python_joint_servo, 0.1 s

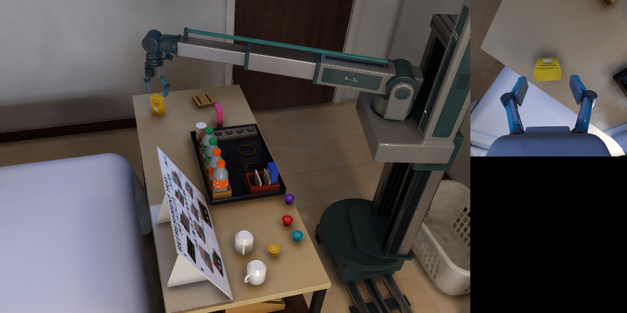R joints 9 93 244 245 0 -93 -69, 984 -153 112, -1 0 -100, -86 50 1, 76. Torso joints 602. Base. Camera 703 1532 1225, -3 -75 -66, -100 0 4
arm.servo_j([0.163, 1.621, 0.244, 0.245, 0.002, -1.627, -1.205])
arm.gripper.move(0.076)
torso.move(0.602)
base.move(0.000, 0.000, 0.000)

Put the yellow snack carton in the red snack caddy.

arm.servo_j([0.163, 1.618, 0.244, 0.245, 0.000, -1.621, -1.205])
